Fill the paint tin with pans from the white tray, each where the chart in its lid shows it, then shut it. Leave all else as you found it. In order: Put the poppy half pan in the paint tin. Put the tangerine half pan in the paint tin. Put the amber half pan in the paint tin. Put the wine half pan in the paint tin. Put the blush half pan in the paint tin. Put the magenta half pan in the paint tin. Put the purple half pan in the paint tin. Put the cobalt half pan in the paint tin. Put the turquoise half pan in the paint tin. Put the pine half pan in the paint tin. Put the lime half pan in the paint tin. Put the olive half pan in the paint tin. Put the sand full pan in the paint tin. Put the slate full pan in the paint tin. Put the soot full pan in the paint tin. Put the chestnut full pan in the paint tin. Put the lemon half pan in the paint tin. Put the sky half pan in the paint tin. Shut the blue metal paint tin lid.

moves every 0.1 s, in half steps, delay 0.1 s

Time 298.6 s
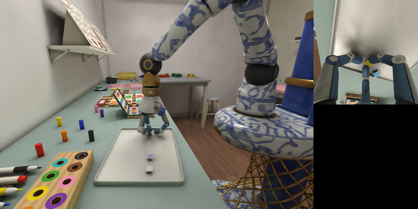C517 R495567377499600500401499513016t500485632i514507633m485508633e557452369

Rt500500498i496499497m504498497
Rt500500498i495498496m505498496
hold
hold
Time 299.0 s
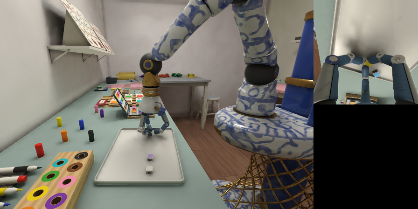C517 R495567377499600500401499513016t500485631i514506632m485507632e557452369

hold
hold
R500484504
R495468510500498500500e512490501
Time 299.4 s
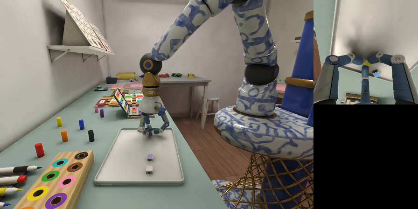C517 R495566377499600500401499513015t500485631i514506632m485507632e557451370

R484456535500494500500
R473456564500488500500
R462462591500486500500
R457472600500484500500
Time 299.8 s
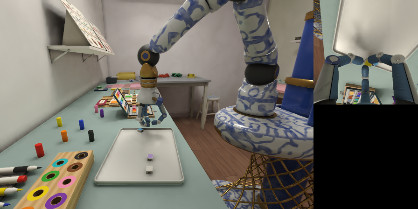C517 R491558386499600499400499507015t500485631i514506632m485507632e556449376

R455484604502482500500
R455492604502482502500
R455500604500484502500
R457508602500484502500e455532547
